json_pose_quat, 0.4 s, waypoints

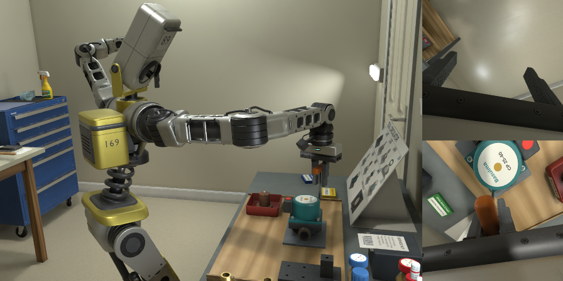R 435 -468 170, 0 0 -100, -32 95 0, 17. L 311 448 404, 0 0 -100, 0 100 0, 110. Base. Camera -445 -1285 615, 51 82 -25, 85 -53 -4
{"right": {"position": [0.435, -0.468, 0.170], "rotation": [0.000, 0.162, -0.987, 0.000], "gripper": 0.017}, "left": {"position": [0.311, 0.448, 0.404], "rotation": [0.000, -0.002, 1.000, 0.000], "gripper": 0.110}, "base": [0.000, 0.000, 0.000]}

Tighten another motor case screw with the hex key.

{"right": {"position": [0.435, -0.468, 0.172], "rotation": [0.000, 0.199, -0.980, 0.001], "gripper": 0.000}, "base": [0.000, 0.000, 0.001]}
